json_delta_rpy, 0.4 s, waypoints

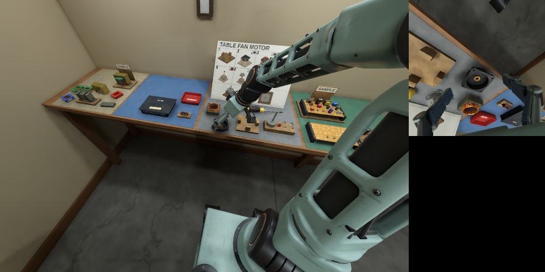R 478 168 45, 22 33 -92, -83 56 0, 128. Base. Camera -6 152 522, 61 14 -78, 22 -98 0

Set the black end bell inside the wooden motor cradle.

{"arm": {"position": {"x": 1.0, "y": 6.9, "z": -19.3}, "grip": 0.88}, "base": {"forward": -0.1, "left": 0.0, "turn_left": 0.0}}
